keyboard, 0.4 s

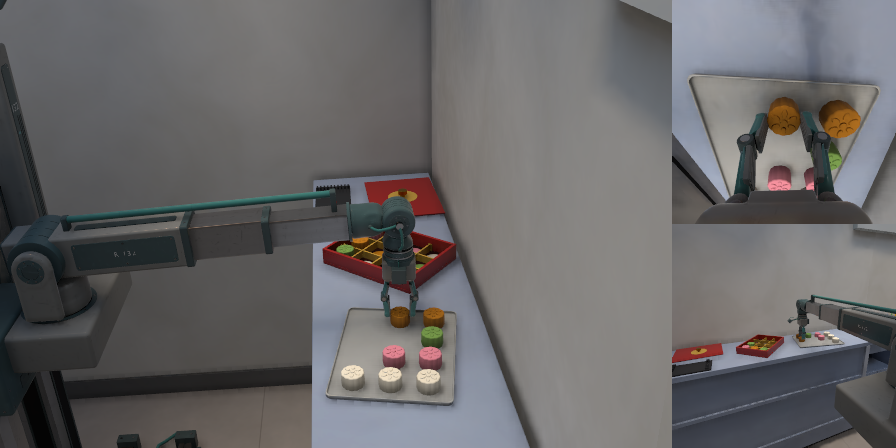R 88 897 1394, 0 100 0, 100 0 -6, 43. Base. Camera 938, -3 44 90, 100 6 0

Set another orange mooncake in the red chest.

> a1 r28 w12 x2
